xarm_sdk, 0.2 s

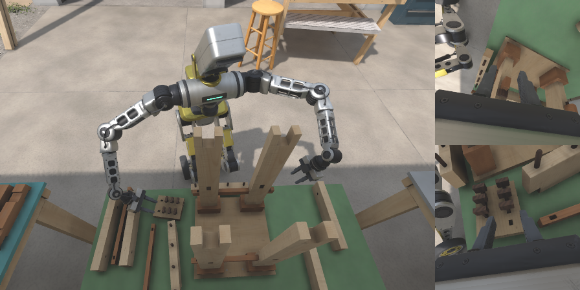R 355 -406 105, 31 68 -67, 91 -42 1, 44. L 486 305 290, -9 -41 -91, 100 -4 -8, 39. Base. Camera 791 -224 1194, -54 20 -82, 30 95 3
right.set_servo_cartesian([355.1, -405.7, 104.7, 179.3, -48.2, 65.9])
right.set_gripper_position(340)
left.set_servo_cartesian([486.5, 304.8, 290.0, -174.8, 24.5, 89.8])
left.set_gripper_position(300)
base.move(0.0, 0.0, 0.0)

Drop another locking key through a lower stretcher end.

right.set_servo_cartesian([357.4, -400.5, 99.7, 179.3, -48.1, 66.0])
left.set_servo_cartesian([486.5, 304.7, 290.1, -174.8, 24.5, 89.8])
